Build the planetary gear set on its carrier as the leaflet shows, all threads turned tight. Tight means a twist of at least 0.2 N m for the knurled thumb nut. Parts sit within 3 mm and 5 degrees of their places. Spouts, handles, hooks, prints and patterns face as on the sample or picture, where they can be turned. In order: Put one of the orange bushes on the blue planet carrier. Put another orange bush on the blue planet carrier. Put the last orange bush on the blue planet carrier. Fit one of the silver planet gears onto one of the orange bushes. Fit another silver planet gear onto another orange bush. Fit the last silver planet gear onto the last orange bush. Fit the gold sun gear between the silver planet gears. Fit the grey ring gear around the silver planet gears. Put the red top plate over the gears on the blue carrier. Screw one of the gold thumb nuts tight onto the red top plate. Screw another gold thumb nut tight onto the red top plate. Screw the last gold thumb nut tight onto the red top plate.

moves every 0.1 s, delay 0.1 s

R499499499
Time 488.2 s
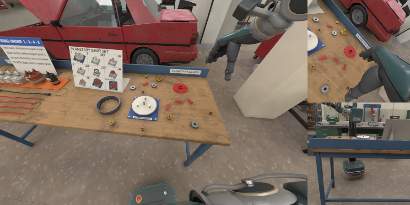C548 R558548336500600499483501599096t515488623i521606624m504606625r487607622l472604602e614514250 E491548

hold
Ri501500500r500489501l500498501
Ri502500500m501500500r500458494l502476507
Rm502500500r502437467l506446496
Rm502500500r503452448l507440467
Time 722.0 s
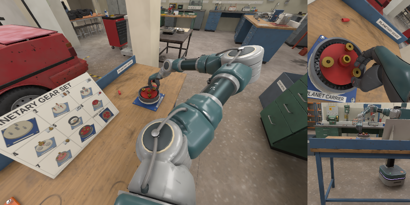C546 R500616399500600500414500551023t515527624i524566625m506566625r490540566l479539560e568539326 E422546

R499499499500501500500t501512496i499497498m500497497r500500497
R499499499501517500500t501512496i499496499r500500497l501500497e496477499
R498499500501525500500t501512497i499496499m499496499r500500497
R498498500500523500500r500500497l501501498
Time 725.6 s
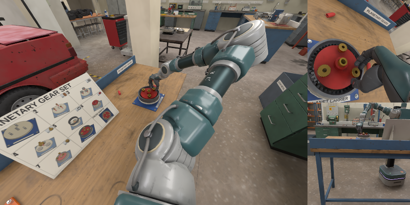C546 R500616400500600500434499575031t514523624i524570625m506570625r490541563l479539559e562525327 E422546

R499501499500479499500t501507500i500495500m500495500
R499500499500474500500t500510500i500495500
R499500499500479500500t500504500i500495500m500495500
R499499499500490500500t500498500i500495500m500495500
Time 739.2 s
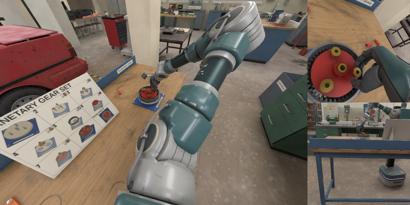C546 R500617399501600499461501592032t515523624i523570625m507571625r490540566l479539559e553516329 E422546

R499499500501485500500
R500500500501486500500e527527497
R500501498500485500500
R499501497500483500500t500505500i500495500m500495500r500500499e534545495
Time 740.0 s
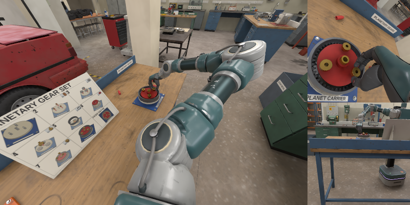C546 R500616399500600500422500563022t515527624i524565626m507565626r490540566l479539559e567534326 E422546

Rt500501500i500498500m500499500
R499500499500505499500t501514496i499494497m499495497r500500499l500500499
R500499499500516499500t503528490i498488495m499490494r500500497l500500497
R499499499501521499500t504536484i497483493m499485492
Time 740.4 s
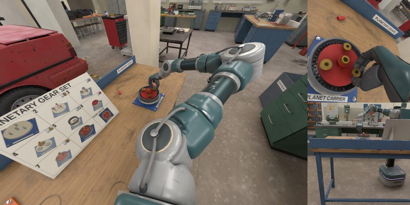C546 R500616399500600500422500563020t515527624i524563626m506562625r490540566l479539559e567535326 E422546

R498499499501520500500t505534485r500500497l501501497e472461508
R498498500501517500500t506533486i497483494m499485493r500500497e472469508
R499499500500516501500t508533486r500500497l501501498e475477507
R499499499499517501500r500500497l500500498e487490505
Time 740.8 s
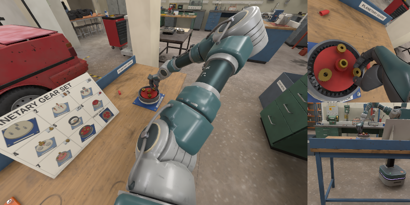C546 R500617399501600500445500583016t510530624i524561625m505561625r490540561l479540555e556518328 E422546

R499499499499521500500t511534485l500500498e506510502
R500500499500529500500r500501497l500500498
R501499499501535500500t515533485m500484492l500501498
R501499500501533500500
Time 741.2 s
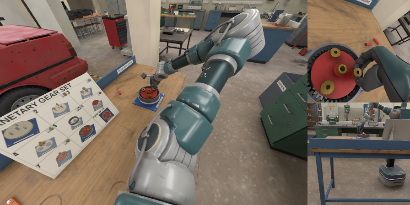C546 R500617399500600500476500597014t506532623i525561625m505561624r490541558l479540552e556519329 E422546

R498499499500525500500t516531487i496482493m501486494r499501499l500501499
R497498499500513500500t516530487i496480492m501491496l500501499
Ri496479491m501497499r500501499
Rt515530486r500502499
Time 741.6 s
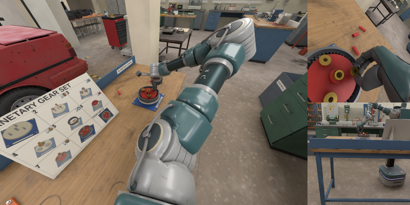C546 R501617399500600501505499600008t509534622i524562626m506552621r490541557l478541551e556523331 E422546

hold
R493498498499500501500t511520493i499486495m500499500
Rt502505499i501497499r500499500
R492498499t499499500i501500500m500501500
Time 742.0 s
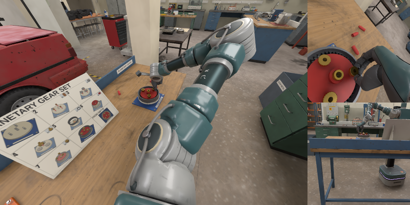C546 R501617399501600500507500600009t510534623i522563626m506552622r490543556l478542551e556523331 E422546

Rt499499500i501501500m500502500
Rt500499500i500501500m500503500
Rt501498500i500502500m500504500
R493499499t503493500i500506499m500512501r500499502l500499501
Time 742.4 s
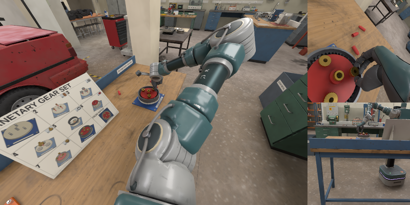C546 R501617399501600500507500600013t508531623i523565626m506553621r490542556l478542551e555523331 E422546

Rt505490501i500508500m501518503r500498506l501498505
Rt506491501i500505500m501519503r500500505l500499504
Rt504496501i500501500m501511502r500500503l501498504
Rt502500501m500501501r500500502l500499504
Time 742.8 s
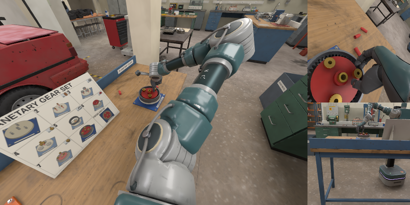C546 R500616399500600500506500600035t513522624i523572626m506571624r490541561l478540555e556523331 E422546

R502500498m500497501r500500502l500499504
R503500498r500500502l500500502
Rm500498500r500500502l501500501
R501499499r500500502
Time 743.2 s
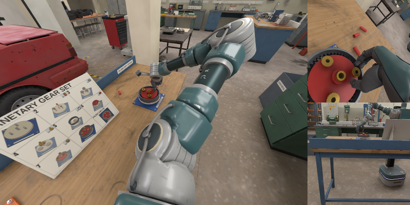C546 R501617399500600500506500600035t515522625i523572625m506572626r490541563l478539559e556523331 E422546

hold
Rr500500501
R499500499
R498500499
R496500499
R496500499
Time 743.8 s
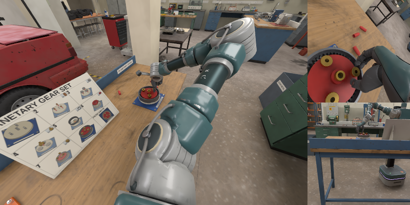C546 R501617399500600500506500600035t515522625i523572625m506571625r490541565l479539559e556523331 E422546

hold
hold
Rt500505500i500497500m500497500
Rt500506500i500495500m500495500
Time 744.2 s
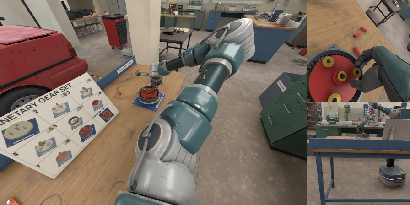C546 R500617399500600500506500600034t515522625i523571625m506571625r490541565l479539559e556523331 E422546

Rt500506500m500495500
Rt500506500i500495500m500495500
Rt500501500i500495500m500495500
Rt500500499i500495500m500495500
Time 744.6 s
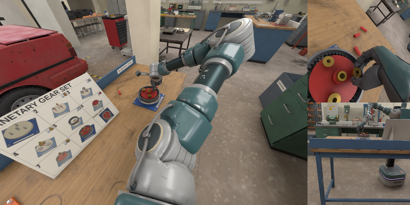C546 R500617399500600500506500600022t515528625i523565625m506565625r490541565l479539559e556523331 E422546

Rt500503499i500499500m500499500
Rt501518495i499494498m500494497r500500499l500500499
Rt503531489i499489495m499488494r500500497l500500498
Rt504537484i498484494m499484492l501500497
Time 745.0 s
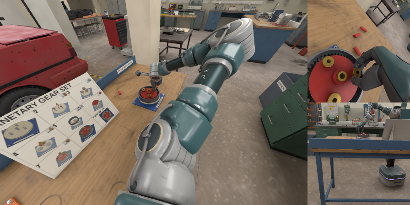C546 R500617399500600500506500600019t515529624i523563625m507563625r490541565l479539559e556523331 E422546

Rr500500497
Rt503532487i497486495m499485493r500500497l501501497
R500499500500502500500t503534485i497485494m499484492
R500499500500511500500r500500497l500500498
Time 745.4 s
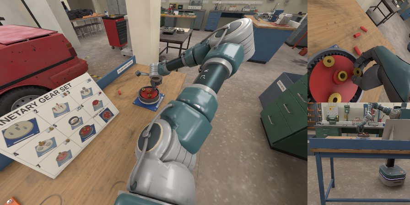C546 R500617399500600500506500600017t516530624i523562625m506563625r490541561l480539555e556523332 E422546

R500499499500522500500l500500498
R500499499500532500500r500501497l500500498
R500499499500539500500
R501499499500542499500
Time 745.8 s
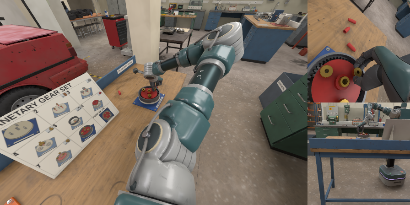C546 R500617399499600500541500591016t510531624i524561624m506563625r491541558l479540553e553526335 E422546

R501499498499540499500t512534485m500483492r499501499l500501499
R501499498499534500500e483520516
R501499497500526500500t518533486i498488496m499481492r499501499
R501499496500515500500
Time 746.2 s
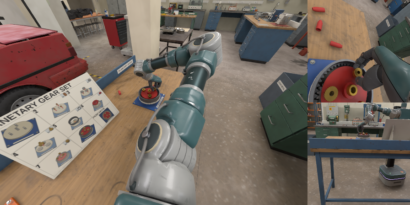C546 R500617399500600500581500558014t504532623i524559624m508565625r490542557l479541552e545532342 E422546

Rt521533485m497480490r500501499l500501499
hold
Rt522533485i496487495m496479490
R500499499t515524491i497489496m498486494
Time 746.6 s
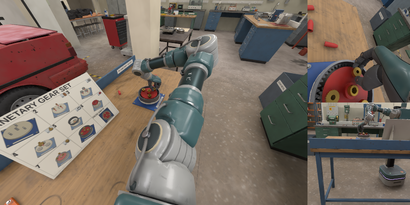C546 R500617399500600500586500551014t508533623i526562625m507562624r490543556l478541551e543534344 E422546

Rt501507498i499494498m501499500
R499498502t496499500i500497499m503506502
Rt496498499i499498499m502507501
Rt498499499i499500499m501505500
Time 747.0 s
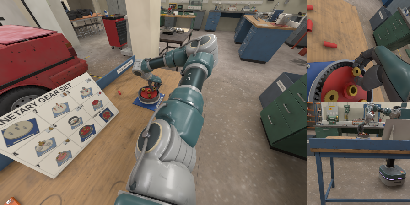C546 R501617399500600500586500551017t506531623i527562625m507564625r490543556l478542551e543534344 E422546

Rt500498500i500501500m501504500
Rt503493500i500506500m501506500r500499502l500499501
Rt506491501i500509500m500505500r500498504l501497503
Rt507493501i498507500m499502500l501498505
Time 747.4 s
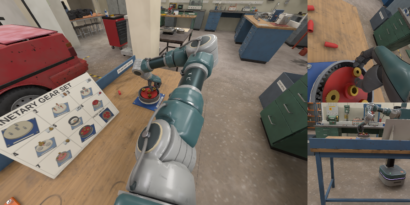C546 R500616399500600500586500551026t507527623i526566625m508571625r490542557l478541551e543534344 E422546

Rt508494502i498503501m498500500r500499506
Rt508494502l500500502
R499499498r500500504l500501503
R499496498t504494501r500500502l500500504
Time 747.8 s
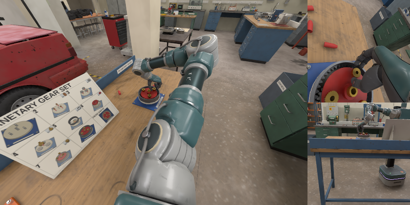C546 R501616399500600500586500551032t516525624i524571626m506572625r490540563l478539556e543534344 E422546

R498489498t502494501r500500502l500500502
R499481498t501492501i500503500m500502500l500500501
R503470498t499489500i500509500m500508500l501500501
R507462496t497488499i500513500m500513500
